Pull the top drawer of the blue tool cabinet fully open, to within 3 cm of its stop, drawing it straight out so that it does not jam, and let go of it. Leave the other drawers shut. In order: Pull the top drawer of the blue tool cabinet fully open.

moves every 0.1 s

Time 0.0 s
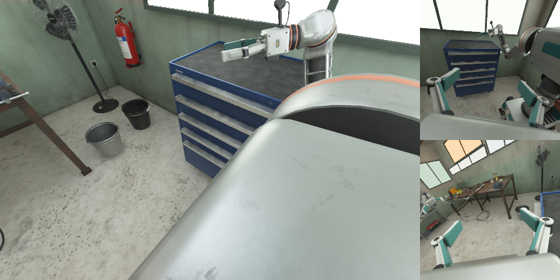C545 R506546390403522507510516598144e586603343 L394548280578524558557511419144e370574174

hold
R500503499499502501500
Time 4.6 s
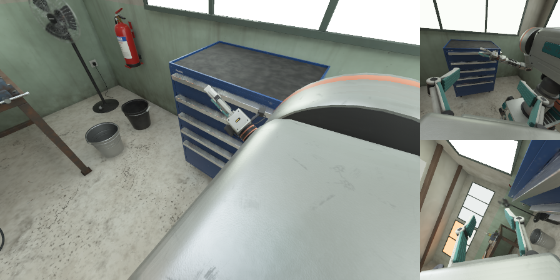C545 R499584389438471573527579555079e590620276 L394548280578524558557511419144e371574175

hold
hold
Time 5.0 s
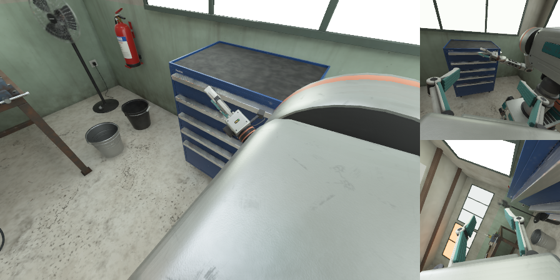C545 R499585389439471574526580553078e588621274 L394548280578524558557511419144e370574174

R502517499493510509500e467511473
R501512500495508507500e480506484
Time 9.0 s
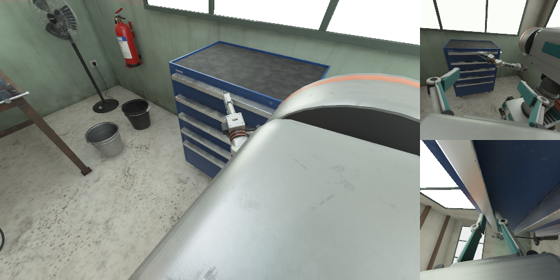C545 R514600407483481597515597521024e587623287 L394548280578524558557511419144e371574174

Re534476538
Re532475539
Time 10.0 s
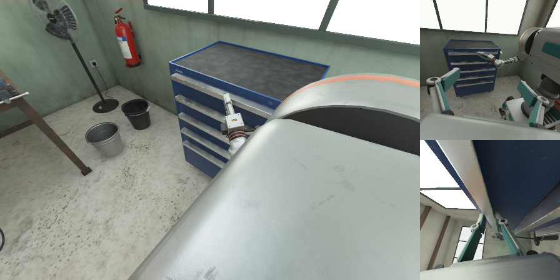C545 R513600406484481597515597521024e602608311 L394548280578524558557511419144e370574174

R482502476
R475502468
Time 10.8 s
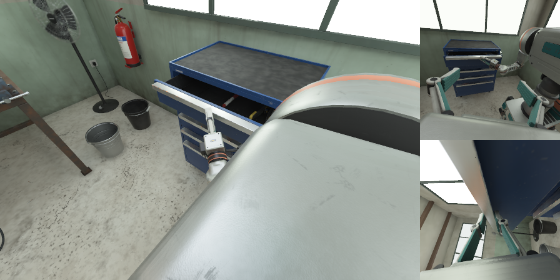C545 R494600379484481597516596522024e588621301 L394548280578524558557511418144e371574174

R458502447e463521475
R458502447e462519474
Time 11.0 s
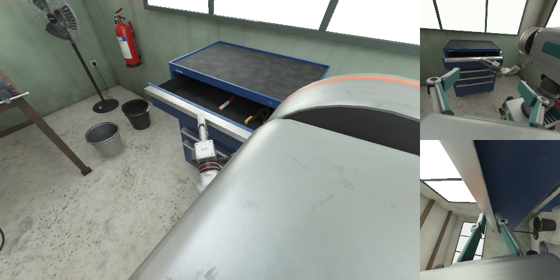C545 R489600372484481597516596522024e582625297 L394548280578524558557511418144e370574174

R458502447e461518473
R458502447e460516472
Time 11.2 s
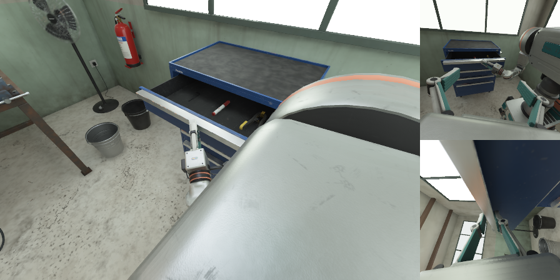C545 R481600361484480597516596522024e575628293 L394548280578524558557511418144e370574174

R458502447e460513471
R458502448e461510471
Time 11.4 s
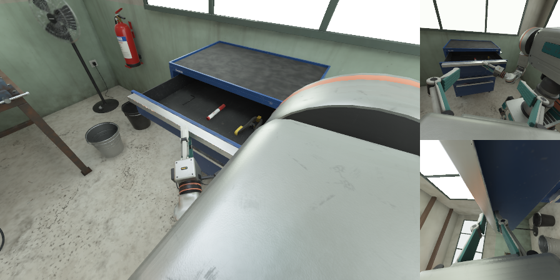C545 R474600352484480597516596522024e568631288 L394548280578524558557511418144e370574174

R460502450e463507472
R464502455
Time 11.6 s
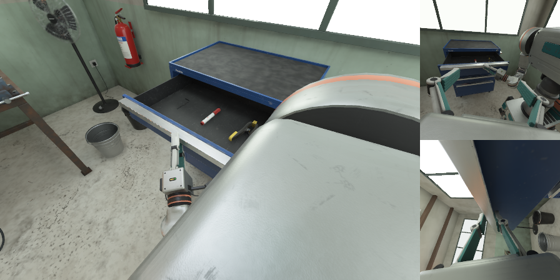C545 R468600344484480597516596522024e562632283 L394548280578524558557511418144e370574175

R468501460e470503481
R473501467e474503492
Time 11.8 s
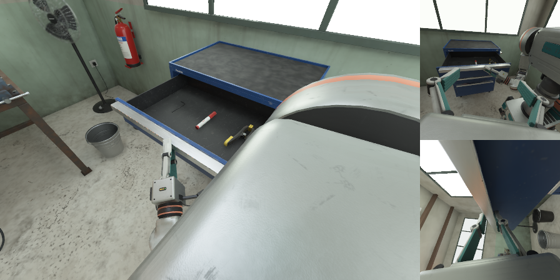C545 R463600338484480597516596522024e556633279 L394548280578524558557511418144e370574175

R478501474e478503502
R483501481e483503507
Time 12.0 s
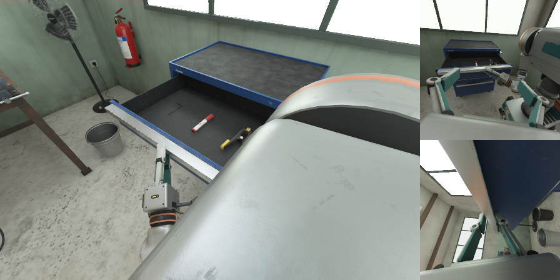C545 R460600333484481597516596522024e552634279 L394548280578524558557511419144e370574174

R488501487e487502508
R491501491e492501506
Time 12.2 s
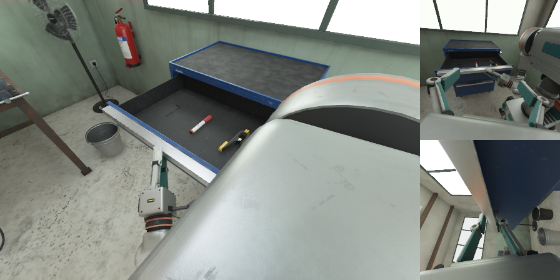C545 R459600331484481597516596522024e550634280 L394548280578524558557511419144e370574174

hold
hold
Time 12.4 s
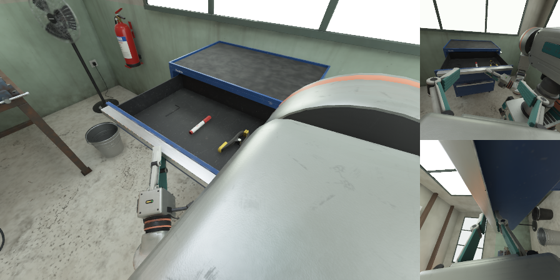C545 R458600331484481597516596522024e549634281 L394548280578524558557511419144e370574174

hold
R496501498499498500540
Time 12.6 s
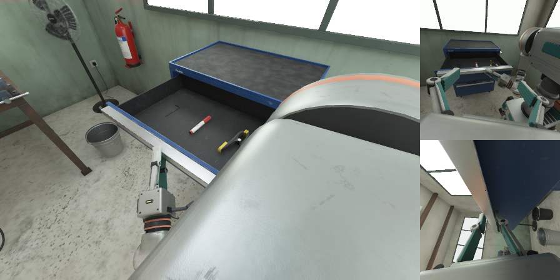C545 R458600331484481597516596522024e549634281 L394548280578524558557511419144e370574174

R497501499499498500540
R498501500499498500540
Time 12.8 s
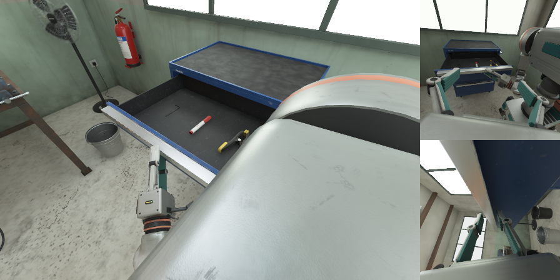C545 R458600331483481597516596521050e549634282 L394548280578524558557511419144e371574174

R501500502499500500528
R502500502
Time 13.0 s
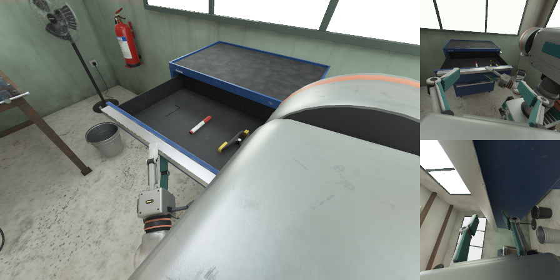C545 R458600331483482597516597521064e549634282 L394548280578524558557511419144e370574174

R500500498500499500500
R498501492500497500500
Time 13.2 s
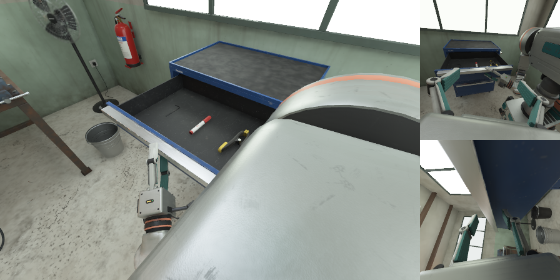C545 R458600331482482597516597521065e550634281 L394548280578524558557511419144e371574174

R495502481500493500500
R492503471500490500500
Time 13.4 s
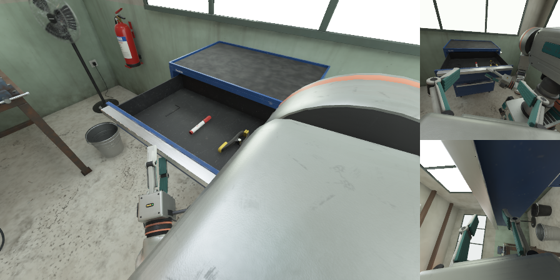C545 R457601327479482596515597521065e550634281 L394548280578524558557511419144e370574174

R489504462500488500500
R488505460500487500500
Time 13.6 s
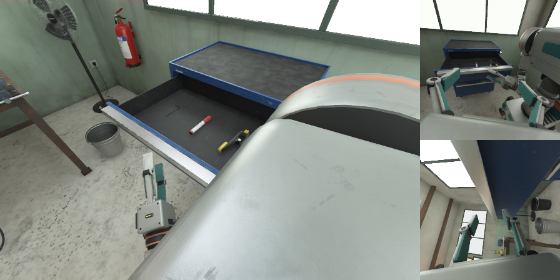C545 R455601321472482594513597522065e552634281 L394548280578524558557511419144e370574174

R489504464500488500500
R492503472500490500500
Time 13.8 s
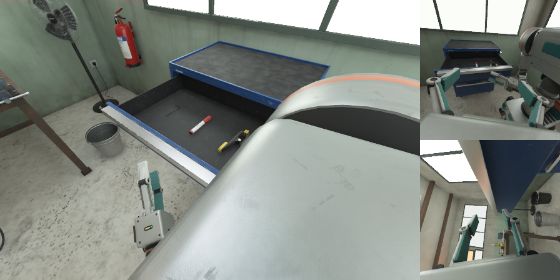C545 R454602315465482592512597523065e554634280 L394548280578524558557511419144e370574175

R495502483
hold
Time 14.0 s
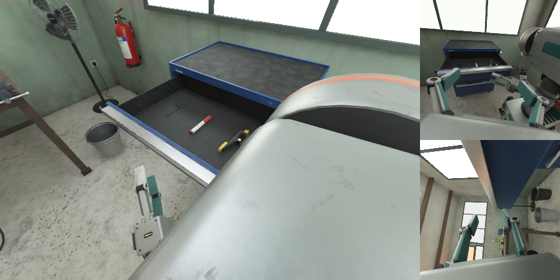C545 R453602312462482591511597523065e555633280 L394548280578524558557511419144e370574174

hold
hold
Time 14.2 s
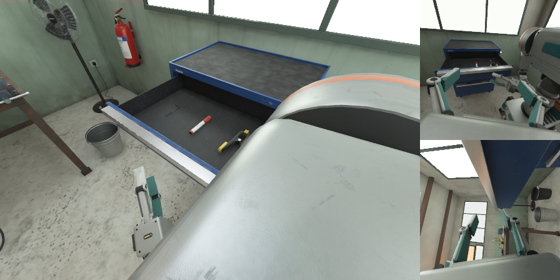C545 R453603312462482591511597523065e555633280 L394548280578524558557511419144e370574174

R500500500
hold
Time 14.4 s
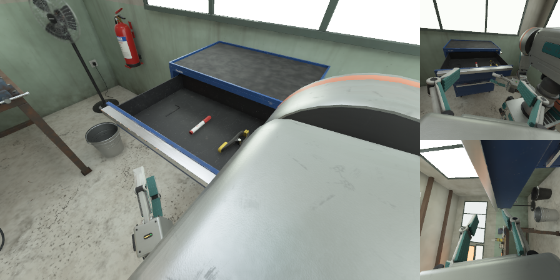C545 R453603312462482591511597523065e555633280 L394548280578524558557511419144e370574174

hold
hold
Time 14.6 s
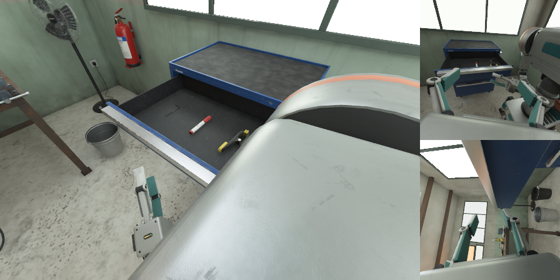C545 R453603312462482591511597524065e555633280 L394548280578524558557511419144e370574174

hold
hold
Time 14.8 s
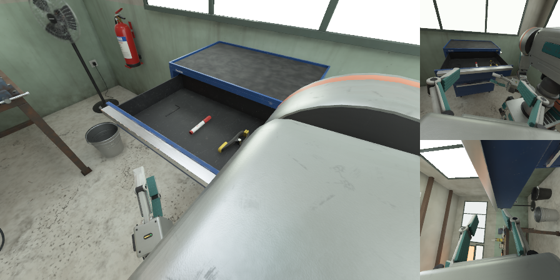C545 R453603312462482591511597524065e555633280 L394548280578524558557511419144e370574174

done
